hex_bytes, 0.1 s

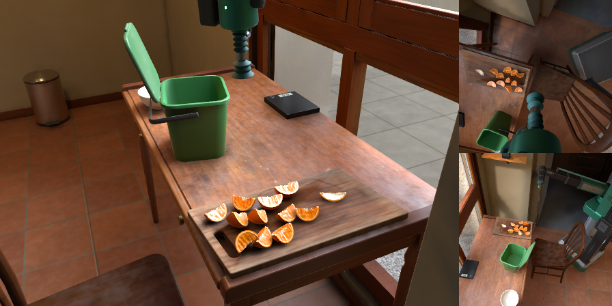R 9 151 424, 5 100 0, -60 3 -80, 40. Camera 612, -2 51 86, 100 4 0

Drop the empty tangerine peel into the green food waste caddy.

7EF72F8C1866827773000
